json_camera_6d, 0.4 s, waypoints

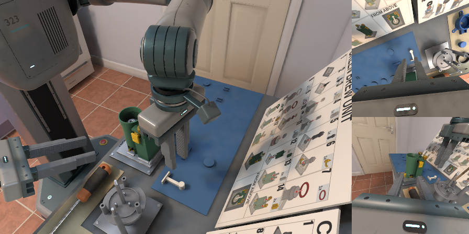R -209 75 567, 78 -17 61, 59 55 -60, 46. L 1 89 537, 4 71 70, -66 55 -52, 27. Camera 538, -4 -72 -70
{"right": {"position": [-0.209, 0.075, 0.567], "rotation": [0.233, -0.821, -0.522, 0.585, 0.547, -0.599], "gripper": 0.046}, "left": {"position": [0.001, 0.089, 0.537], "rotation": [0.752, 0.442, -0.489, -0.658, 0.548, -0.517], "gripper": 0.027}}

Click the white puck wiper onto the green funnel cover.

{"right": {"position": [-0.209, 0.075, 0.567], "rotation": [0.232, -0.821, -0.522, 0.585, 0.546, -0.599], "gripper": 0.046}, "left": {"position": [0.013, 0.158, 0.582], "rotation": [0.847, 0.341, -0.409, -0.530, 0.609, -0.590], "gripper": 0.027}}
